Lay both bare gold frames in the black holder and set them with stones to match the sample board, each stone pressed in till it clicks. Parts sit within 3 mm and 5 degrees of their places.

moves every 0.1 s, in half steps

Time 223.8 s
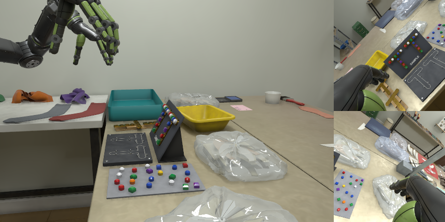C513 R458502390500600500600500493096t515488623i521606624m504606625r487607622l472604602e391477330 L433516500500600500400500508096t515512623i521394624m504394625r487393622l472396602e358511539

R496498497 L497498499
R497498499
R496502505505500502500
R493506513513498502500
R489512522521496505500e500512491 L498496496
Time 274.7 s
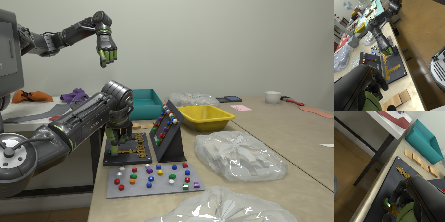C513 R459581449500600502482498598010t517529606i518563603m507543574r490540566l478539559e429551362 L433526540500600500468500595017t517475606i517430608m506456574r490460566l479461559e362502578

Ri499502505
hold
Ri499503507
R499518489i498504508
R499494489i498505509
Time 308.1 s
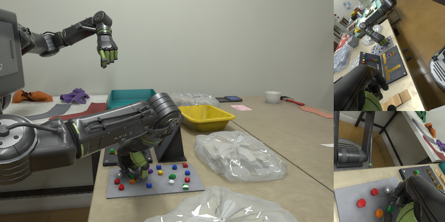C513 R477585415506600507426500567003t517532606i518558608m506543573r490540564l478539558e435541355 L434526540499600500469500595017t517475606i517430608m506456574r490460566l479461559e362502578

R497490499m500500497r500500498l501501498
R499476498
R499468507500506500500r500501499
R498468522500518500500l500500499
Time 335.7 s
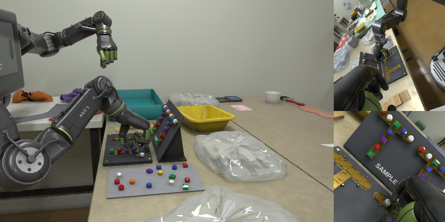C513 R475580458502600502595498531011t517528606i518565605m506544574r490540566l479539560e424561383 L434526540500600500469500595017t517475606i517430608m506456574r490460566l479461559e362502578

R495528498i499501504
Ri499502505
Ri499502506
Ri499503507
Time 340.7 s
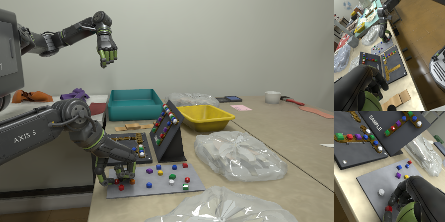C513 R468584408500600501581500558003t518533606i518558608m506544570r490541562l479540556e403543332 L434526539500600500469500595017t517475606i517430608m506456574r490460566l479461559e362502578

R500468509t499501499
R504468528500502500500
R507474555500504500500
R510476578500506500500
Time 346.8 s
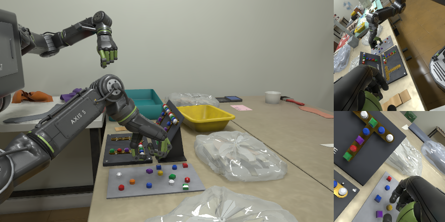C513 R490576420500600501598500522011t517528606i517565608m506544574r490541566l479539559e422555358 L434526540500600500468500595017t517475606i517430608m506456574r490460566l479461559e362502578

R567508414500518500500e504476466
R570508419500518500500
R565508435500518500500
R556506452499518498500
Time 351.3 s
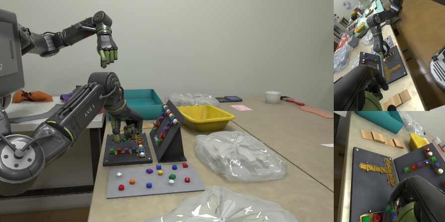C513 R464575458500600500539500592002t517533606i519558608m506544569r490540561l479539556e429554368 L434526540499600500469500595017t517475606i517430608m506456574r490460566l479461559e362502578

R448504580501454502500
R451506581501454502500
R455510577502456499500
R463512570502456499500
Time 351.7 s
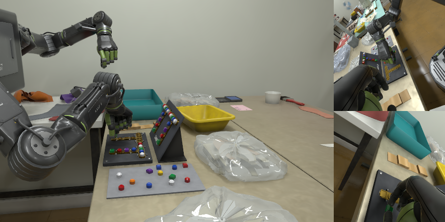C513 R454577475500600500505500600002t517533606i519558608m506544569r490540561l479539556e434553381 L434526540499600500469500595017t517475606i517430608m506456574r490460566l479461559e362502578

R474512553500460500500
R486512537501466502500
R493508522503478501500
hold
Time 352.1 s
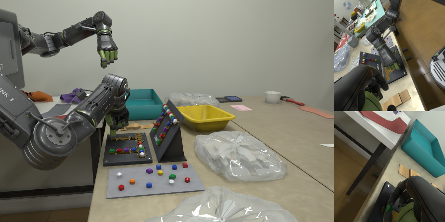C513 R451579483500600500484500599002t517533606i519558608m506544569r490540561l479539556e437552389 L434526540499600500469500595017t517475606i517430608m506456574r490460566l479461559e362502578

hold
hold
hold
R502500499
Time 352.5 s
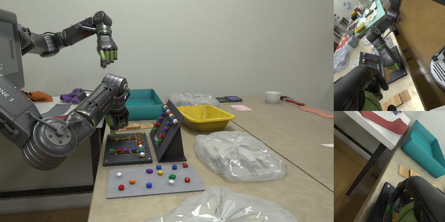C513 R451579483500600500484500599002t517533606i519558608m506544569r490540561l479539556e437552390 L434526540500600500469500595017t517475606i517430608m506456574r490460566l479461559e362502578

R504504500
R504506498
R501506497
R498504496
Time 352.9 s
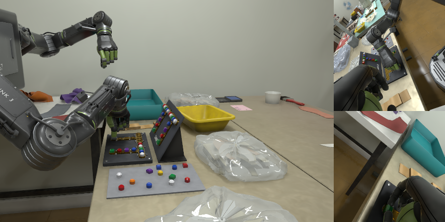C513 R452581483500600500484500599002t517533606i519558608m506544569r490540561l479539556e436552390 L434526540499600500468500595017t517475606i517430608m506456574r490460566l479461559e362502578

hold
hold
Ri500498499
Rt500501500i500499500
Rt500499500i500501500
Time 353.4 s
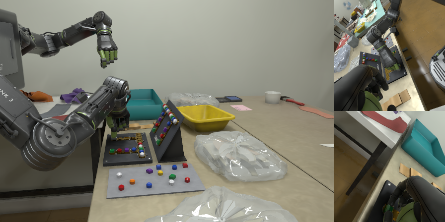C513 R452581483500600500484500599002t517533606i519558608m506544569r490540561l479539556e436552389 L434526540499600500468500595017t517475606i517430608m506456574r490460566l479461559e362502578

Rt500496500i500503500
Rt500494500i500505500
Rt500495501i499508500m500500502r500500502l500500502
Rt500499500i499506499m500500503
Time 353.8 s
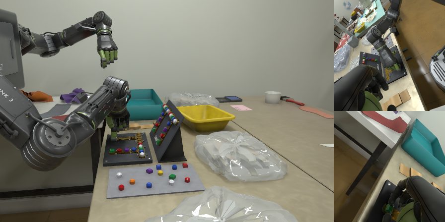C513 R452581483500600500484500599011t517528607i518563608m506544570r491540562l479539556e436552389 L434526540499600500469500595017t517475606i517430608m506456574r490460566l479461559e362502578

Ri499502500m500500504
R499496498r500500502l500500502
R499488498i500499500
R499480498m500500501r500500502
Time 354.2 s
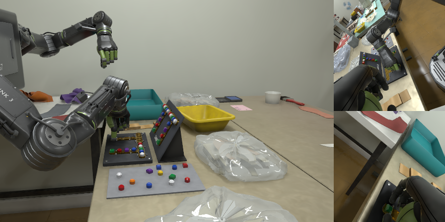C513 R452580483500600500484500599011t517528606i518566608m506544574r491540565l478539559e437552389 L434526540500600500469500595017t517475606i517430608m506456574r490460566l479461559e362502578

R504482486
R507488476
R506494481
hold
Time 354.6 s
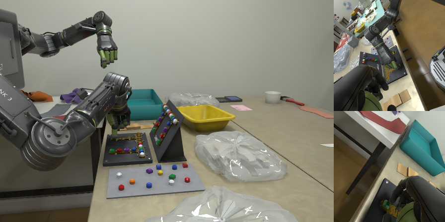C513 R453578479500600500484500599011t517529606i518565608m506544574r491540566l478539559e437551387 L434526540499600500469500595017t517475606i517430608m506456574r490460566l479461559e362502578

R499498498
hold
R499498498
R500502496
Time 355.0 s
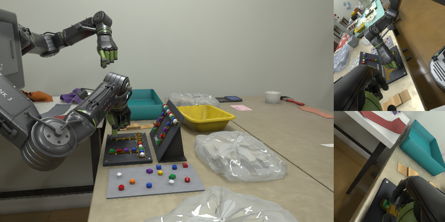C513 R453578479500600500484500599011t517529606i518565608m506544574r491540566l478539559e437551387 L434526540499600500468500595017t517475606i517430608m506456574r490460566l479461559e362502578

R501508493
R502522495
R501534497
R499532494
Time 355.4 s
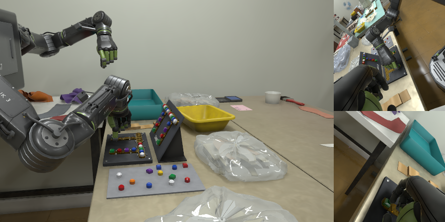C513 R454580480500600502484498599010t517529606i518564604m506544574r491540566l478539559e436552387 L434526540500600500468500595017t517475606i517430608m506456574r490460566l479461559e362502578

Ri499502504
R499524489i498503506
Ri498504507
R499520489i498504508
R499494489i498505508
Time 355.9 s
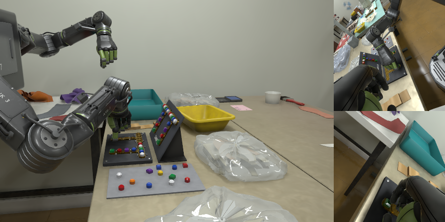C513 R454580480500600503484497599010t517529606i518563604m506544574r491540566l478539559e436552386 L433526540500600500469500595017t517475606i517430608m506456574r490460566l479461559e362502578

R500470487i498505508
R505468472i498504505
R510476451i500500499
R514488424i501497496
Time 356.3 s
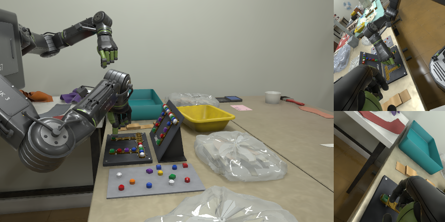C513 R455575474500600500484500599012t517529606i517568612m506544574r491540566l478539559e438550382 L434526540499600500469500595017t517475606i517430608m506456574r490460566l479461559e362502578

R518494406
R522496393
R525498387500502500500
R526502384
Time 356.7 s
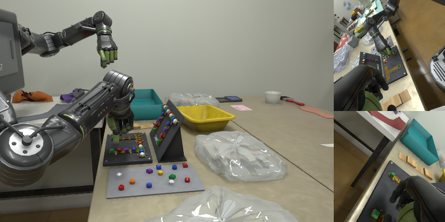C513 R460575452500600501485499599011t517529606i517566608m506544574r491540566l478539559e434548364 L434526540500600500469500595017t517475606i517430608m506456574r490460566l479461559e362502578

R526502384
R525504382
R525506382
R524508385
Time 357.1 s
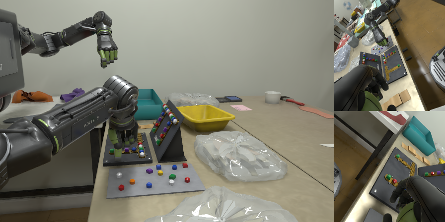C513 R466576427500600501485499599011t517529606i517566608m506544574r491540566l478539559e426542346 L434526540500600500468500595017t517475606i517430608m506456574r490460566l479461559e362502578

R523508387
R521510405
R517510423
R511508444
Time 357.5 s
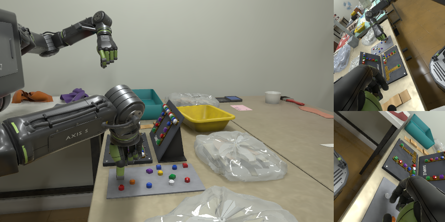C513 R470578406500600501485499599011t517529606i517566608m506544574r491540566l478539559e420537335 L434526539500600500468500595017t517475606i517430608m506456574r490460566l479461559e362502578

R507506462
R504504482
hold
R500498500499500498500
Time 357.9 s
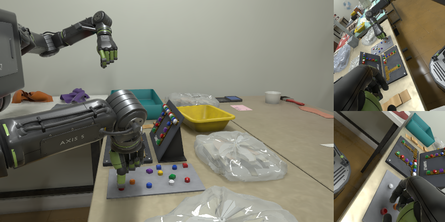C513 R472579401500600501485499599011t517529606i517566608m506544574r491540566l478539559e419535334 L434526539500600500468500595017t517475606i517430608m506456574r490460566l479461559e362502578

hold
hold
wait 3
R498500501
hold
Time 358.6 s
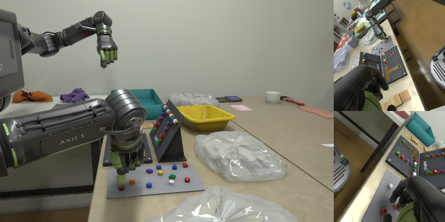C513 R472579401500600500485500599011t517529606i517566608m506544574r491540566l478539559e419535334 L434526539500600500469500595017t517475606i517430608m506456574r490460566l479461559e362502578

hold
hold
R499512498
R498526496
R498526496
